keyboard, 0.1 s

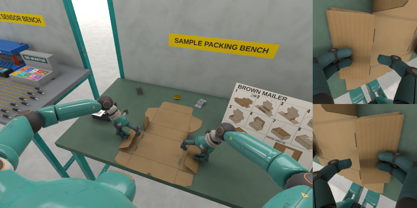R 150 716 465, -47 87 16, 81 50 -30, 49, tips 0 -33 129, 12 33 131, -12 32 131. L -134 716 569, 47 86 -17, 81 -50 -30, 48, tips 0 33 130, 12 -32 131, -12 -33 131. Base. Camera 752, -1 65 76, 100 1 0

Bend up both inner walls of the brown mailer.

R> d11 r2 s4 k1 l2 L> a11 r2 w4 i1 j2 middle 0 -1 -1
